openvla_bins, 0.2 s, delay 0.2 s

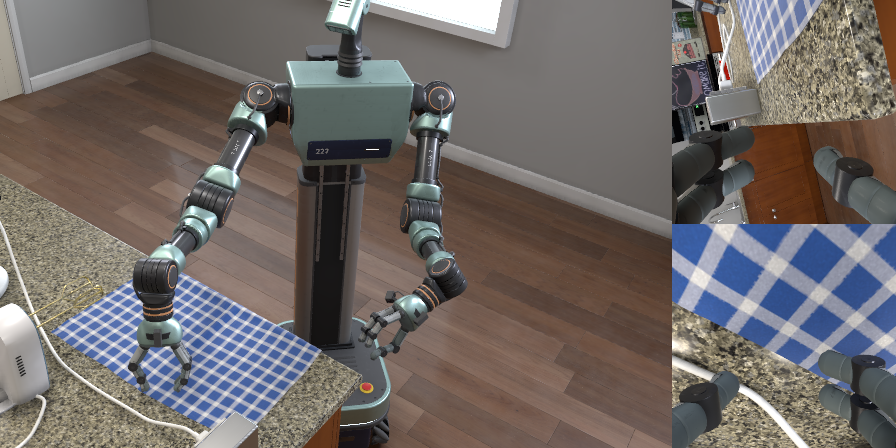R -359 330 1432, 0 97 25, 99 -4 15, 48, tips 0 -36 145, 12 29 146, -12 29 146. L 79 266 1503, -75 61 -26, 36 70 61, 36, tips 0 27 145, 12 -26 147, -12 -26 147. Camera 2061, 6 -82 -56

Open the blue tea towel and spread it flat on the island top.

130 123 135 132 109 110 90 128 129 128 128 128 128 128 128 128 128 128 128 128 128 128 73 128 128 128 128 128 128 128 128 128
